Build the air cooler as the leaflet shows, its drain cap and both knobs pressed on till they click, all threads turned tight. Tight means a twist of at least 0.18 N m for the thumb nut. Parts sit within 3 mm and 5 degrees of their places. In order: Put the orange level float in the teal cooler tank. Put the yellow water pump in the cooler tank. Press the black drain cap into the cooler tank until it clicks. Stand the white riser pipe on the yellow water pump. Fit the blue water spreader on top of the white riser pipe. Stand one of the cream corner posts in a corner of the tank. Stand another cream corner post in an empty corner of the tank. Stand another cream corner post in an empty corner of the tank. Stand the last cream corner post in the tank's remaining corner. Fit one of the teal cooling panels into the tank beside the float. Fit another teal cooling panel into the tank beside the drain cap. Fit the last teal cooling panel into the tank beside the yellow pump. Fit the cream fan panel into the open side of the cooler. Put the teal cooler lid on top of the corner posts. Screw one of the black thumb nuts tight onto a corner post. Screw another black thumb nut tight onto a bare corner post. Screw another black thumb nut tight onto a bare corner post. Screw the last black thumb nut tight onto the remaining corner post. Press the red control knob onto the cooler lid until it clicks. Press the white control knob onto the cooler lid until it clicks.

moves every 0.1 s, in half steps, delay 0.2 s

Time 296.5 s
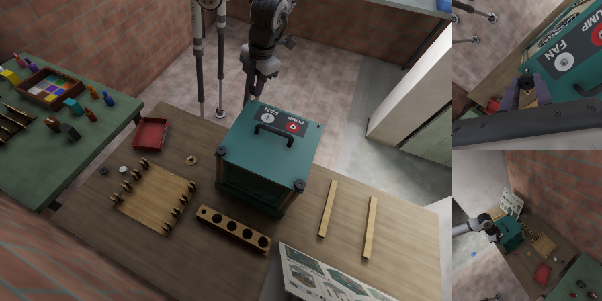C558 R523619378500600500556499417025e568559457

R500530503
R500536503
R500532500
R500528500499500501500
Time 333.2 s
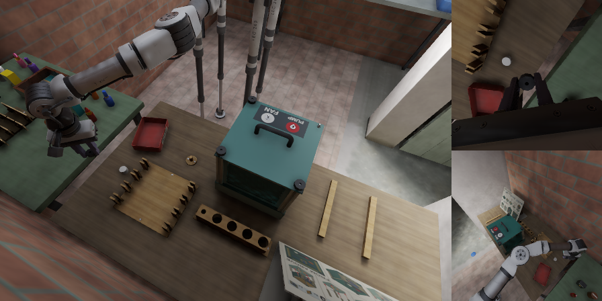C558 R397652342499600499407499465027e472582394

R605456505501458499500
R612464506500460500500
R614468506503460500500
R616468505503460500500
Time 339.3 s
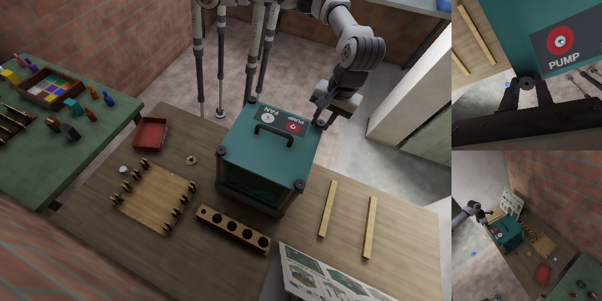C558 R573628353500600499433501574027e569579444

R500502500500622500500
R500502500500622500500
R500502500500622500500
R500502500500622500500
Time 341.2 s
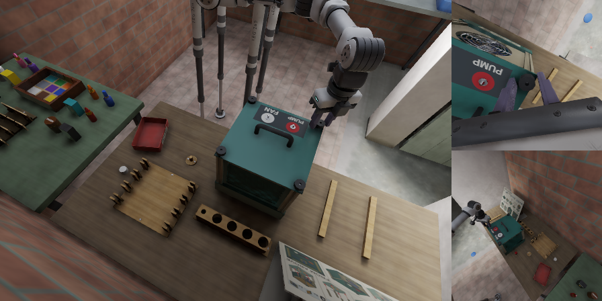C558 R573628354501600499598500521038e569581444

R500500497500392500500
R500498500500380500500e500498500
R500498500500378500500
R500500500500376500500
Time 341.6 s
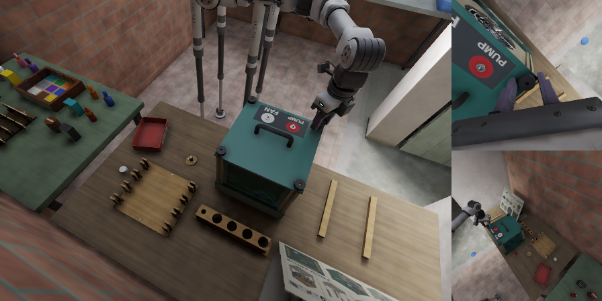C558 R573628353500600499572500569038e569581444

R500500500500376500500
R500500500500378500500
R500500500500378500500
R500502500500378500500
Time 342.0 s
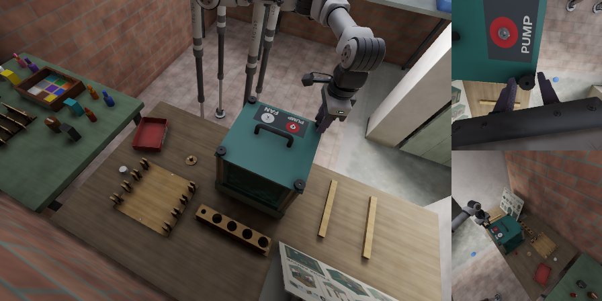C558 R573628353501600499492501600038e569579444

R500500500500378500500e500500497
R500500500500376500500
R500500500500376500500
R500500500500378500500
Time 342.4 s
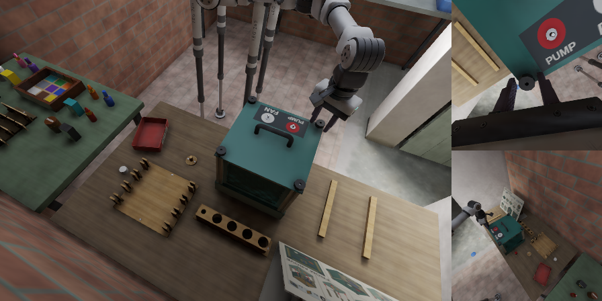C558 R573628353501600499418501557038e569579444

R500498500500378500500
R500500500500378500500
R500502500500378500500
R500500500501378499500
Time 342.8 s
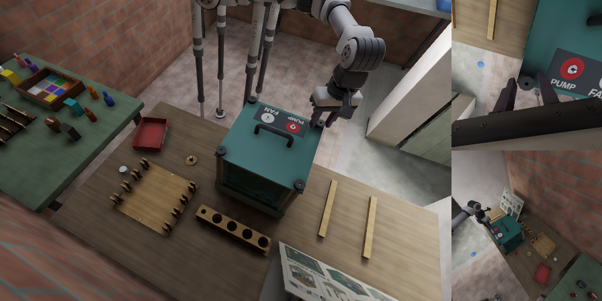C558 R573628353500600499404500473038e569577444

R500500500500376500500
R500500500500376500500
R500500500500378500500
R500498500500378500500e499494499
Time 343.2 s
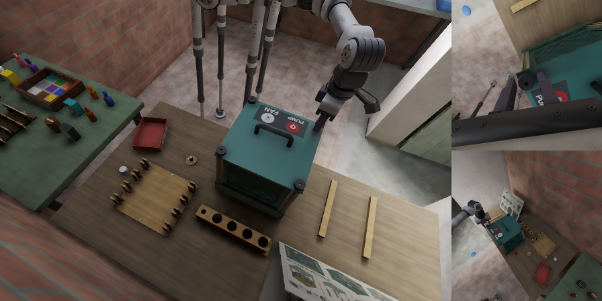C558 R573628353501600499460499408038e568575444

R499500501500378500500
R500500500500378500500
R500500500500404500484
R500500500500450500500
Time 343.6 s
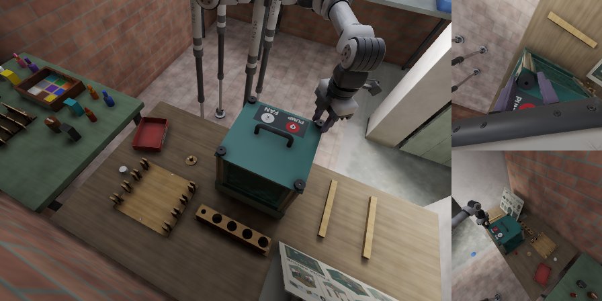C558 R573628354501600499545499411038e568573445

hold
R500500500500498500500
hold
hold
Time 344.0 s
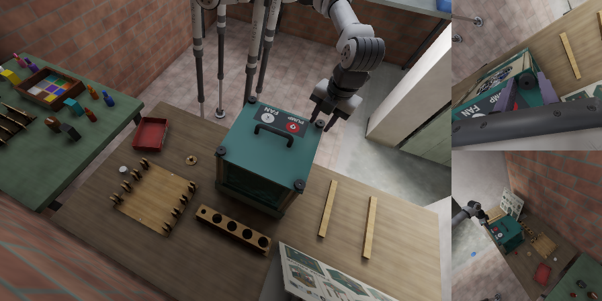C558 R573628353501600499572499430027e568572445

hold
R500500500500500500493
R500500500500500500504
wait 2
R500500500500550500500
R500500500500598500500
R500500500500622500500
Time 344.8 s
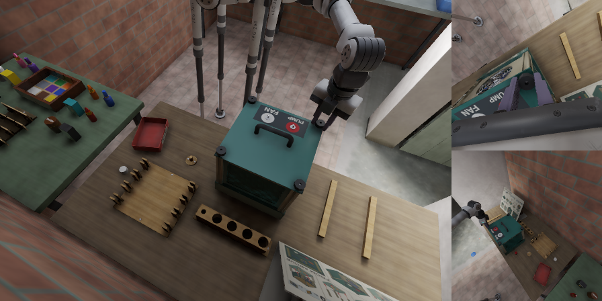C558 R573628353501600499563499422027e568572445

R500500500500624500500
R500500500500624500500
R500500500500622500500
R500500500500624500500
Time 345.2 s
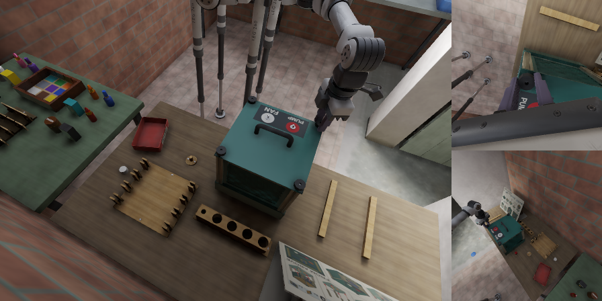C558 R573628354501600499469500405027e568575444

R500500500500624500500
R500500500500624500500
R500500500500624500500
R500500500500624500500
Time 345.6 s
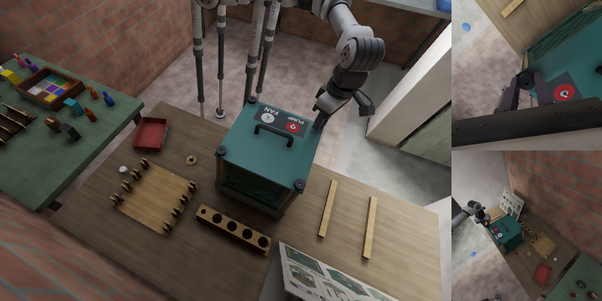C558 R573628354501600499411500454027e569577444

R499500499500624500500
R499500499500624500500
R499500499500624500500
R499500499500624500500
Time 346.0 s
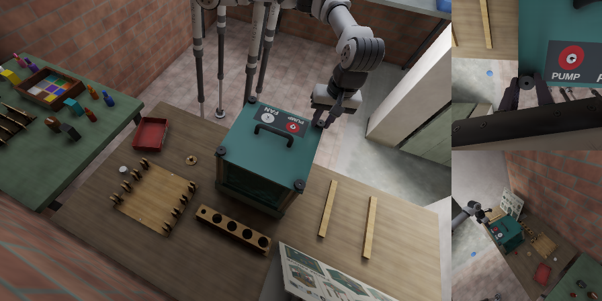C558 R573628354501600499408501540027e569578444

R499500499500624500500
R499498499500624500500
R499498499501624501500
R499498499500624500500
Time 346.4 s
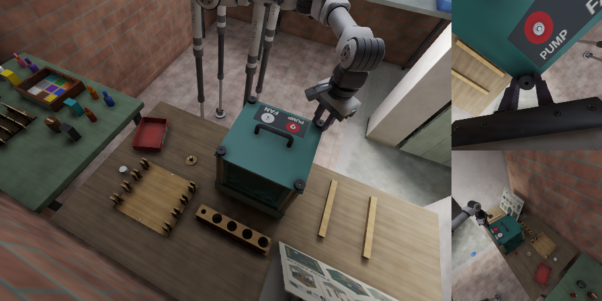C558 R573629354501600499473501596027e569579444

R499498499500624500500
R497498500500624500500
R497498500500624500500
R499498501501624501500
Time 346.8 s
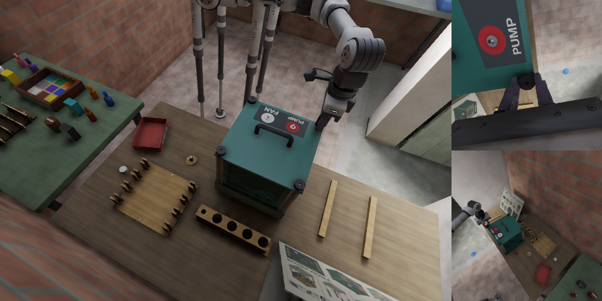C558 R573629353501600499558500581027e569581444

R499498501500616500511
R500498500500574500500
R499498501500530500500
hold
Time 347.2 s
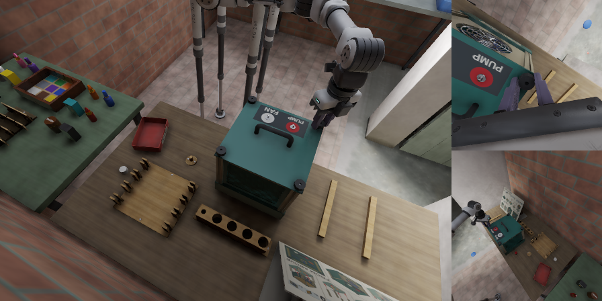C558 R573629353501600499598499519027e569581444

hold
hold
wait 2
R500502500500454500500
R501502499500408500500
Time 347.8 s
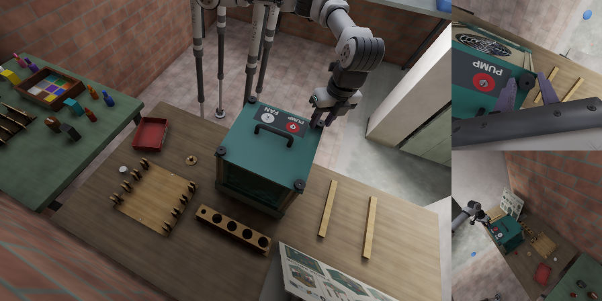C558 R573628354501600499599499517038e569581444

R501502499500388500500
R500500500500388500500e500502500
R500500500500386500500
R500500500500386500500
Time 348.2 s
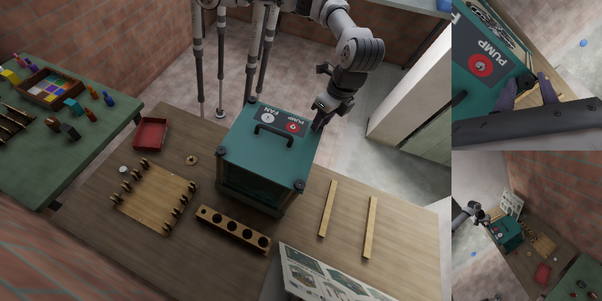C558 R573629353501600499571500571038e569581444

R500500500500386500500
R500500500500386500500
R500500500500386500500
R500500500500386500500
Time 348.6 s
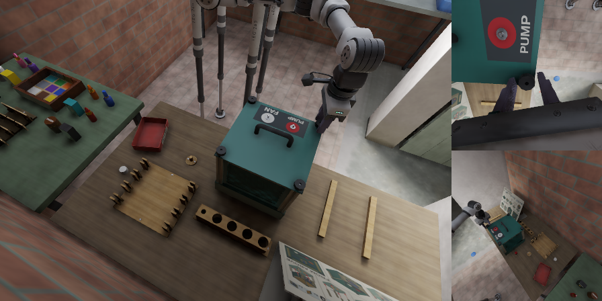C558 R573629354501600500486501599038e569580444

R500500500500386500500
R500500500500386500500
R500500500500386500500
R500500500500386500500
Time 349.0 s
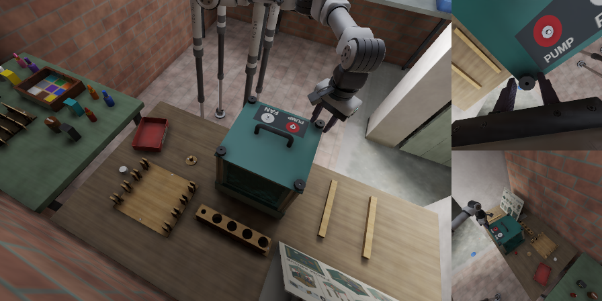C558 R573629353501600500424501565038e569579444

R500500500500386500500e500498500
R500500500500386500500
R500500500500386500500
R500500500501386499500
